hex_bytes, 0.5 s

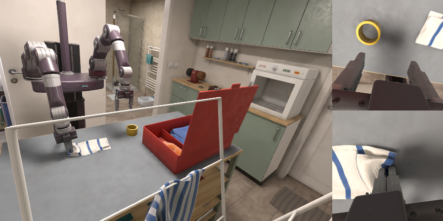R -439 606 753, 10 99 7, -79 12 -61, 6. L -210 422 984, -1 100 0, -78 0 -62, 80. Base. Camera 1462, 5 38 92, 99 -13 0

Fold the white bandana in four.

80374C7137AE80D81AFD2800800800800800800253800800800
